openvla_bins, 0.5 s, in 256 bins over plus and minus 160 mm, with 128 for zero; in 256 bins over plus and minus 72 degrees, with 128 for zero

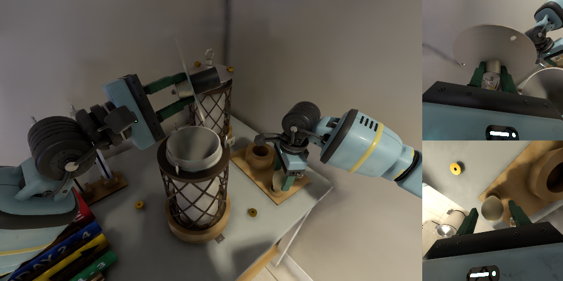R 212 109 620, 0 76 65, -5 -65 76, 68. L -51 -94 377, 76 -50 42, 30 84 46, 33. Base. Head -12 41. Camera 1356, 0 -75 -66

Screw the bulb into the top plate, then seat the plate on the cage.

128 133 133 128 128 128 157 128 128 128 128 128 128 53 128 128 128 128 128
